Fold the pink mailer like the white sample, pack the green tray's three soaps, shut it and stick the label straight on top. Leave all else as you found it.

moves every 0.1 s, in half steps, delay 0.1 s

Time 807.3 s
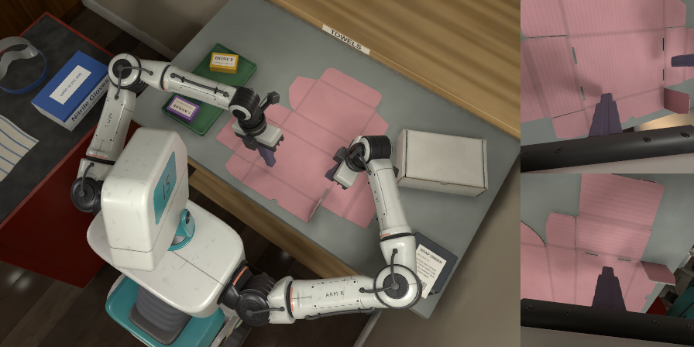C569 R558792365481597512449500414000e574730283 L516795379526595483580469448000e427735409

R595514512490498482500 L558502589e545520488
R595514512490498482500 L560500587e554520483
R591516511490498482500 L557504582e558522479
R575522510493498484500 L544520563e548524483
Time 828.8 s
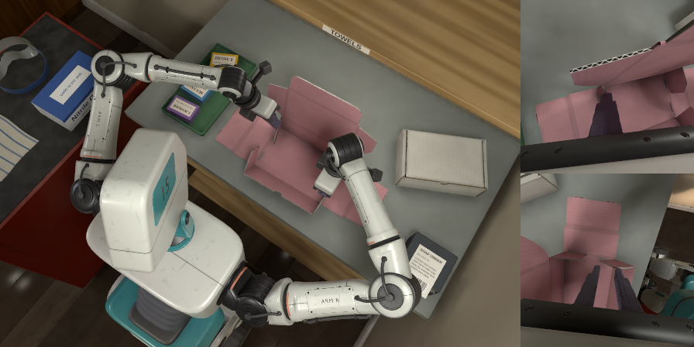C569 R550779348501600504446504416030e570722275 L517786401543590505574468441000e415730410

hold
hold
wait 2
R503504503
R504504504
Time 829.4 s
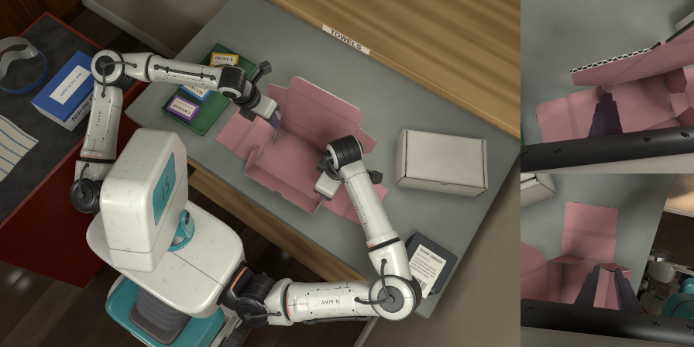C569 R550779348502600503446504416030e570722275 L517786401543590505574468441000e415730410

hold
hold
hold
R497512500
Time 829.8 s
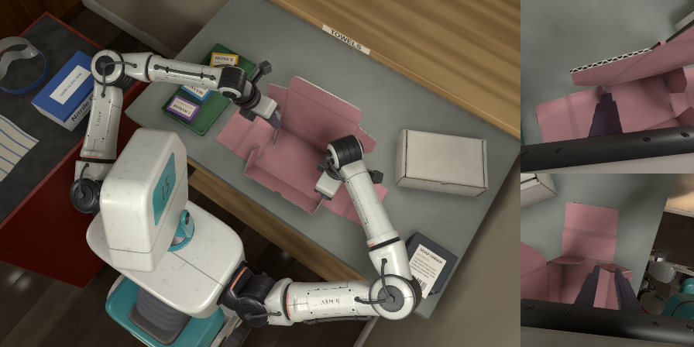C569 R550779348502600503446504416030e570723275 L517786401543590505574468441000e415730410

R496520499
R499526499
R503528503
R510530513
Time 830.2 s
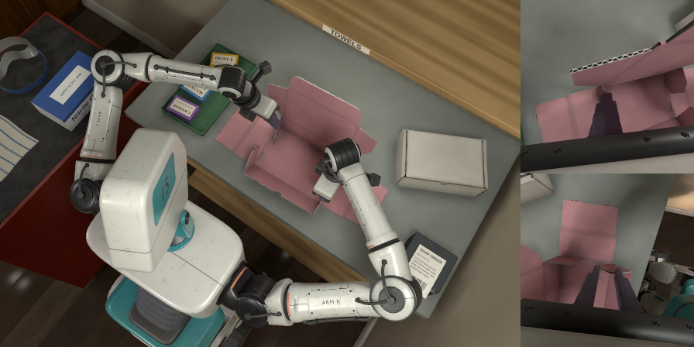C569 R549782348502600504446504416031e571724274 L517786401543590506574468441000e415730410

R517534523
R520534528
R517534528
R516532527
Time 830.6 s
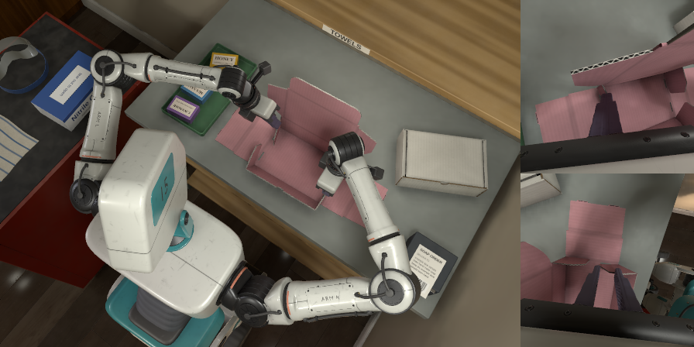C569 R553783353502600504446504416030e571723279 L517786401543590506574468441000e415730410

R514528525
R514528525e499500518
R513528527500500500503
R514526528499500501500
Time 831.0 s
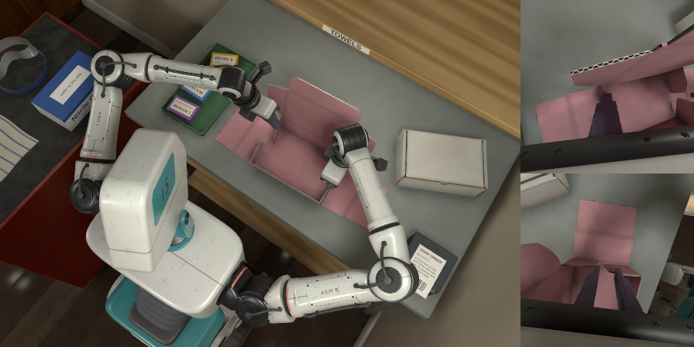C569 R555785359502600503446504416030e570723284 L517786401543590505574468441000e415730410

R516526530497500503500
R514526523497500503500
R509528514497502503500
R506534508496502501500
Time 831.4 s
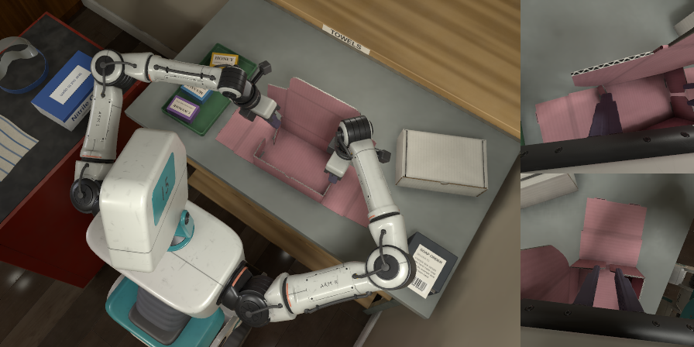C569 R557787363500600501446501416031e570724289 L517787401543590506574469441000e415730410

R507542507496500501500 L499518507
L487502510501500507500
L469490514500500511500
L441496514499500521500
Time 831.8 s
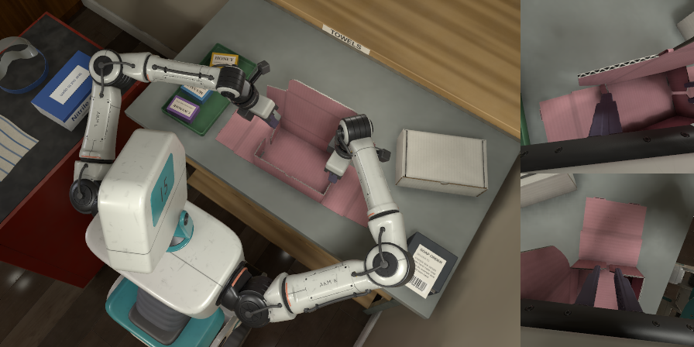C569 R557788363500600500446500416030e570724290 L513786402539592506575472441000e413730410

R506540506 L412510517494500531500
L401526523493502535500
R506540506497500503500 L401536532494502534500e470502504
L405542539496502533500e470506504
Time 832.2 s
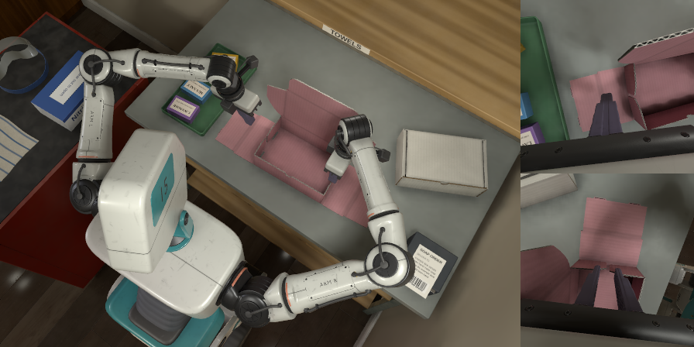C569 R557788363500600500446500416029e570724290 L492789406518598503580487441000e406730411

L415542543497502528500e472512506
L435538540497500523500e479514507
L455530531497500517500e486510506
L479518518
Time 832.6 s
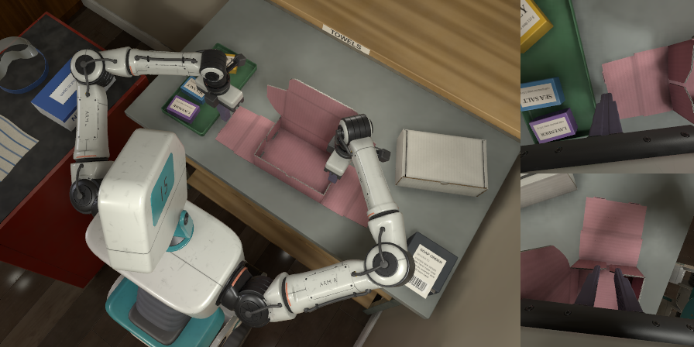C569 R557788363500600500446500416030e570724290 L477797413501600500580499440000e401732412

hold
hold
hold
hold
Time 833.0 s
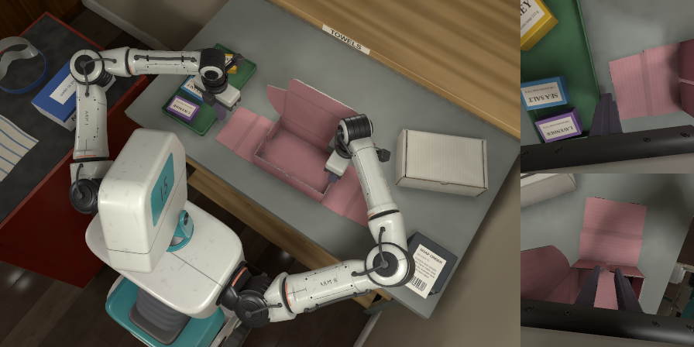C569 R557788363500600500446500416030e570724290 L476797414500600500580500440000e401733413

hold
L506504503
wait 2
L504504504
hold
L504506504
L504516504
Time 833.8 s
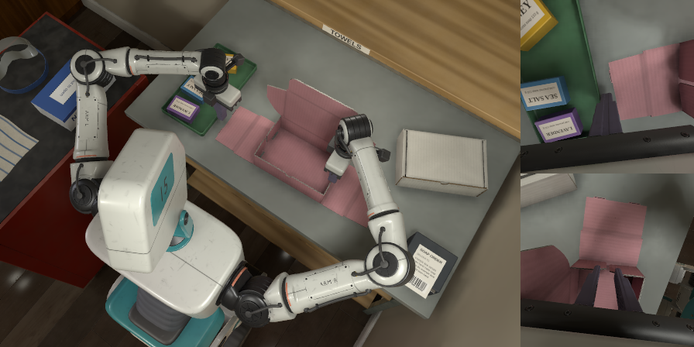C569 R557788363500600500446500416030e570724290 L476797414500600500580500440000e401733413

L506528503
L506532503
L507528504
L511518500
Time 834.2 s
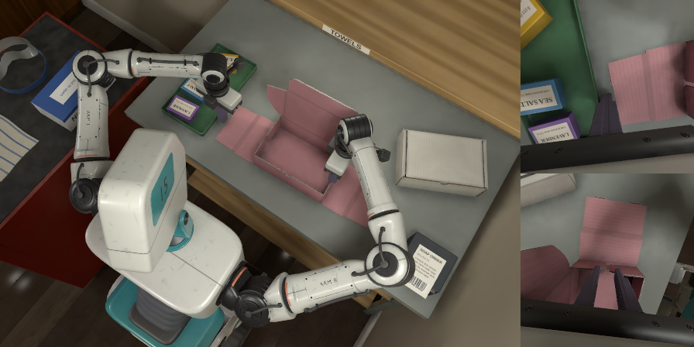C569 R557788363500600500446500416030e570724290 L476803414500600500580500440000e402735413

L517510494
L520510494
L517510494501500499500
L514506497511500491500
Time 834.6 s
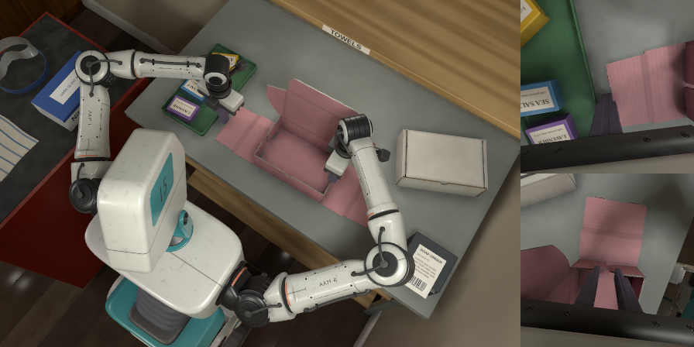C569 R557788363500600500446500416030e570724290 L477803413500600502580501440000e403735413

L513504499523500483500
L513504499528500477500
L513502499527500479500e466486492
L513502499514494486500e482488493
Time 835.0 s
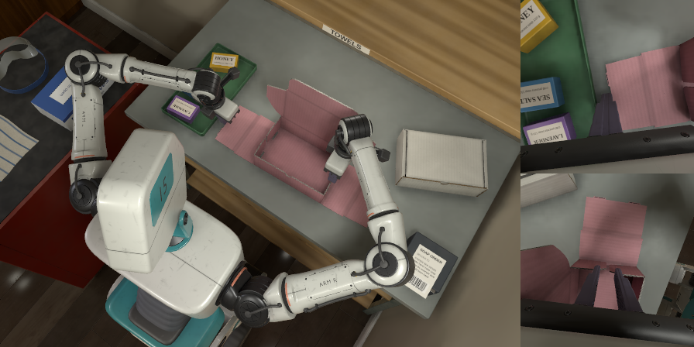C569 R557788363500600500446500416030e570724290 L477802413512597522581503441000e396732412

L514500497501488490500
L514494497496484493500
L513488499493484493500
L516478499489494489500
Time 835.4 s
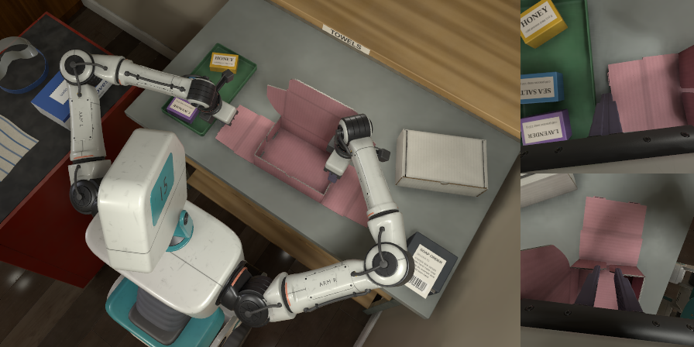C569 R557788363500600500445500416030e570724290 L478800413514596523587499451000e395731411

L518466496483504486500
L524454490473510485500
L531446486467512485500
L538444481466510483500
